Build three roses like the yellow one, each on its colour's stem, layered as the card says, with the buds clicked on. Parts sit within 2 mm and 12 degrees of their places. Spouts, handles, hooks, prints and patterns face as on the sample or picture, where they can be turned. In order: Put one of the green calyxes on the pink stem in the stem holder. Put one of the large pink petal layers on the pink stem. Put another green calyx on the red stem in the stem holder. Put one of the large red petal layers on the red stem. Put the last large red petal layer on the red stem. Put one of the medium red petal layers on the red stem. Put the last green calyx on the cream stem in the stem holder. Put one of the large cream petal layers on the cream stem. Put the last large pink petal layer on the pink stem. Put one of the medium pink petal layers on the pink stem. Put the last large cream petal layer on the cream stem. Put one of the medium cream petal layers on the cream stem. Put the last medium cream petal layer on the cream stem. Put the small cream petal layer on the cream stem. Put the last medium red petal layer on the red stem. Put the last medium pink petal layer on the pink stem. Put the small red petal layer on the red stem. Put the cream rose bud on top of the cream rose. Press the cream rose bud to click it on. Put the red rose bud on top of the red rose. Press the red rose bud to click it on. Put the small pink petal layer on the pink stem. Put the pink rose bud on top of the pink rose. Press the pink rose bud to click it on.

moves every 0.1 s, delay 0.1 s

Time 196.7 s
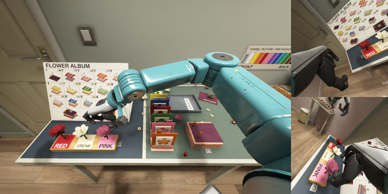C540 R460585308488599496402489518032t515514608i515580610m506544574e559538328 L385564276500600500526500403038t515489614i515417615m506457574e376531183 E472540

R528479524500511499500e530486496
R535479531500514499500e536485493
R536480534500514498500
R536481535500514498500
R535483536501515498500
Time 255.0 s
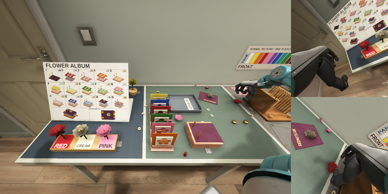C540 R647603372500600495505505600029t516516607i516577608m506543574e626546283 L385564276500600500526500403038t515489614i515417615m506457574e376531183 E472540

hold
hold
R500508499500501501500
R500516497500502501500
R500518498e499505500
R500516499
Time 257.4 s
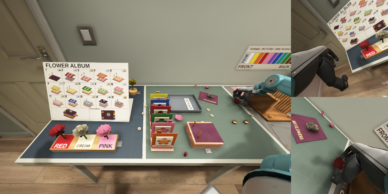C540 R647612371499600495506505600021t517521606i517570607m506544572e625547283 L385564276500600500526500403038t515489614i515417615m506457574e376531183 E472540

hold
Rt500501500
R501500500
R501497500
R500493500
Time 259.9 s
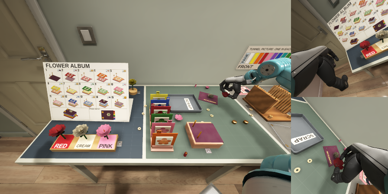C540 R610590361501600495485505599018t517523606i518568608m506544569e630548270 L385564276500600500526500403038t515489614i515417615m506457574e376531183 E472540

R450481487499491501500
R450481487499491501500e498499511
R450482487500491500500e496499514
R450482487500491500500e495496517
R449482487500491501500e494493521
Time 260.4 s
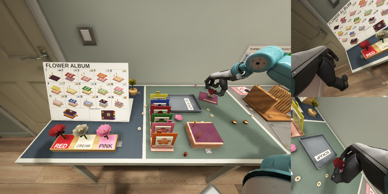C540 R584580354502600496469505595018t517523606i518568607m506544569e629547274 L385564276500600500526500403038t515489614i515417615m506457574e376531183 E472540

R449482487500491501500e492492524
R450482487499491500500
R450482487499491500500
R449483487500491501500
R449485486500491501500
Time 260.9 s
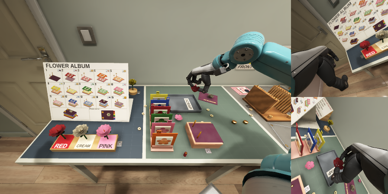C540 R557570347503600496454505588018t517523606i518568607m506544569e624542287 L385564276500600500526500403038t515489614i515417615m506457574e376531183 E472540

R449487486500491500500
R448490486500491500500
R447495486500491501500
R447499486500491501500
R447501486500491500500e465484530
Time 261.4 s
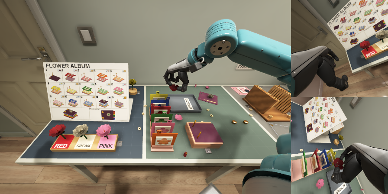C540 R529564339503600496440505580018t517523606i518568607m506544569e611534305 L385564276500600500526500403038t515489614i515417615m506457574e376531183 E472540

R446501486500491500500e462483528
R447501486500491501500
R447503486500490501500
R447505487500490501500
R447507486500491500500
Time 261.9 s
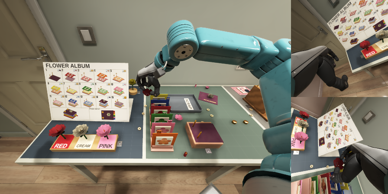C540 R501565332504600497427505568018t517523606i518568607m506544569e589527319 L385564276500600500526500403038t515489614i515417615m506457574e376531183 E472540

R448508486500491500500e451495514
R448508486500491501500e453495510
R448508486500491501500e451498507
R448508486500491501500e451500504
R448509486500491501500
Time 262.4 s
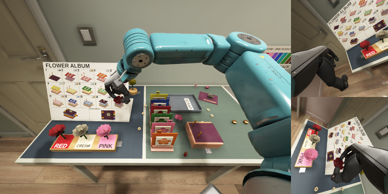C540 R473569325505600497417505555018t517523606i518568607m506544569e563525326 L385564276500600500526500403038t515489614i515417615m506457574e376531183 E472540

R448509486500491501500
R447510487501490500500
R447509487501490501500
R448510486500491501500e452505487
R448510486500491501500
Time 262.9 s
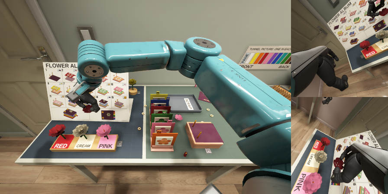C540 R445574317505600498408505540018t517523606i518568607m506544569e536528324 L385564276500600500526500403038t515489614i515417615m506457574e376531183 E472540

R448510486500491501500
R452510488500492501500
R460510490501493501500
R470509493501495501500
R479508496500497501500
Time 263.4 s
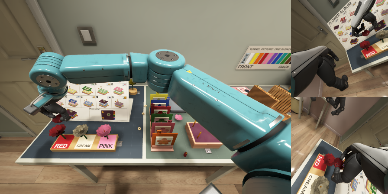C540 R419580310505600499403505525018t517523606i518568607m506544569e512533314 L385564276500600500526500403038t515489614i515417615m506457574e376531183 E472540

R488506498500498500500
hold
hold
R500500500500500501500
hold
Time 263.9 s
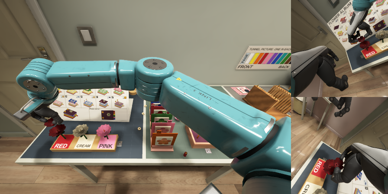C540 R413582309505600499403505522018t517523606i518568607m506544569e507536310 L385564276500600500526500403038t515489614i515417615m506457574e376531183 E472540

hold
hold
hold
R501506499498500501500
R501513497496500502500
R501515498495500503500
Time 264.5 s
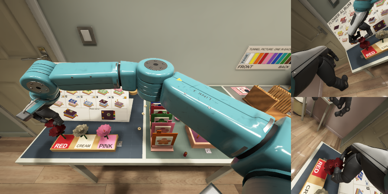C540 R413584309504600497402504522018t517523606i518568607m506544569e507536310 L385564276500600500526500403038t515489614i515417615m506457574e376531183 E472540

R501512499496500503500
R500508501
R499506501499500500500
R499505500
R500505499e500499500
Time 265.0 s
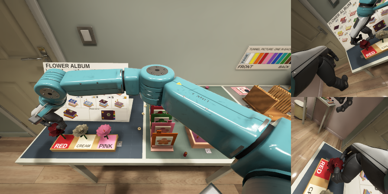C540 R413589308501600492402502521018t517523606i518568607m506544569e509541312 L385564276500600500526500403038t515489614i515417615m506457574e376531183 E472540

R500506500
R500506501
R500505500
hold
hold
